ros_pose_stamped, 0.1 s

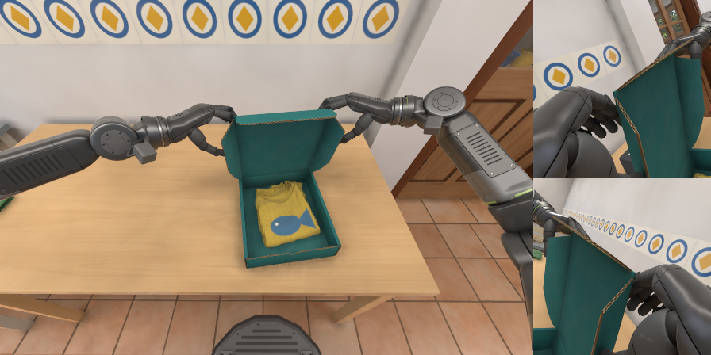R 528 -153 262, 4 67 -75, 41 67 62, 54, tips 15 12 124, 21 81 125, 4 82 125, -13 82 121, -27 85 109. L 493 88 262, 23 -63 -74, -59 52 -62, 56, tips 15 -11 124, 21 -82 126, 4 -82 125, -13 -82 122, -27 -84 110. Base. Head 0 46. Camera 96 0 572, 66 0 -75, 0 -100 0
right_pose: {position: {x: 0.5282, y: -0.1534, z: 0.2622}, orientation: {x: -0.204, y: -0.912, z: -0.352, w: 0.059}}
right_gripper: {position: 0.0545}
right_thumb: {thumb_x: 0.0149, thumb_y: 0.0116, thumb_z: 0.1243}
right_index: {index_x: 0.0210, index_y: 0.0805, index_z: 0.1250}
right_middle: {middle_x: 0.0036, middle_y: 0.0817, middle_z: 0.1250}
right_ring: {ring_x: -0.0128, ring_y: 0.0821, ring_z: 0.1213}
right_little: {little_x: -0.0274, little_y: 0.0846, little_z: 0.1094}
left_pose: {position: {x: 0.4932, y: 0.0876, z: 0.2620}, orientation: {x: 0.336, y: -0.871, z: 0.358, w: 0.006}}
left_gripper: {position: 0.0556}
left_thumb: {thumb_x: 0.0148, thumb_y: -0.0111, thumb_z: 0.1243}
left_index: {index_x: 0.0211, index_y: -0.0817, index_z: 0.1255}
left_middle: {middle_x: 0.0041, middle_y: -0.0818, middle_z: 0.1254}
left_ring: {ring_x: -0.0129, ring_y: -0.0825, ring_z: 0.1217}
left_little: {little_x: -0.0272, little_y: -0.0839, little_z: 0.1096}
base: {forward: 0.0000, left: 0.0000, turn_left: 0.000}
head: {pan: 0.000, tilt: 0.798}

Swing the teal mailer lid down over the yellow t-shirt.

right_pose: {position: {x: 0.5218, y: -0.1486, z: 0.2604}, orientation: {x: -0.205, y: -0.908, z: -0.361, w: 0.054}}
right_gripper: {position: 0.0542}
right_thumb: {thumb_x: 0.0152, thumb_y: 0.0120, thumb_z: 0.1243}
right_index: {index_x: 0.0210, index_y: 0.0816, index_z: 0.1250}
right_ring: {ring_x: -0.0128, ring_y: 0.0823, ring_z: 0.1213}
right_little: {little_x: -0.0273, little_y: 0.0843, little_z: 0.1094}
left_pose: {position: {x: 0.4886, y: 0.0816, z: 0.2605}, orientation: {x: 0.338, y: -0.868, z: 0.364, w: 0.000}}
left_thumb: {thumb_x: 0.0152, thumb_y: -0.0122, thumb_z: 0.1243}
left_index: {index_x: 0.0212, index_y: -0.0822, index_z: 0.1255}
left_middle: {middle_x: 0.0041, middle_y: -0.0816, middle_z: 0.1253}
left_ring: {ring_x: -0.0128, ring_y: -0.0822, ring_z: 0.1217}
left_little: {little_x: -0.0272, little_y: -0.0838, little_z: 0.1095}
base: {forward: 0.0000, left: 0.0001, turn_left: 0.000}
